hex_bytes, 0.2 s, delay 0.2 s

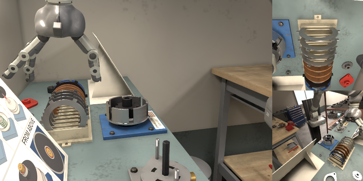R -189 137 616, -9 98 17, -98 -6 -17, 144, tips 0 -83 176, 30 124 157, 0 84 178, -30 124 157. Base. Camera 332, 0 29 96, 100 2 0

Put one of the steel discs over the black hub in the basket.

8707FE93E7C873D7D2058800800800800800800800800800800800800800800800
